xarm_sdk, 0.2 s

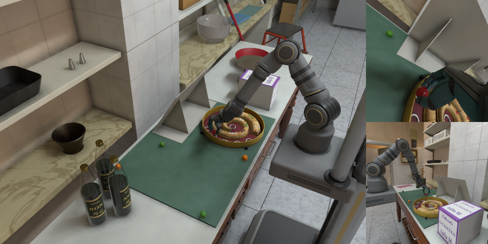R 493 7 80, 0 1 -100, 90 -44 -1, 20, tips 13 22 104, 20 55 105, 6 53 105. Base. Camera 39 1113 1045, 39 -69 -61, -87 -49 0
arm.set_servo_cartesian([492.9, 6.8, 79.7, -179.7, -0.4, 64.2])
arm.set_gripper_position(206)
arm.move_thumb(13.0, 21.8, 104.3)
arm.move_index(20.1, 54.7, 105.1)
arm.move_middle(5.6, 53.3, 105.2)
base.move(0.0, 0.0, 0.0)

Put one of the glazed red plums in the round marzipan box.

arm.set_servo_cartesian([508.5, -23.0, 73.4, -180.2, -0.5, 59.7])
arm.set_gripper_position(53)
arm.move_thumb(13.0, 29.5, 102.4)
arm.move_index(19.7, 51.9, 104.4)
arm.move_middle(5.4, 48.4, 103.3)
base.move(-0.2, -0.1, 0.0)
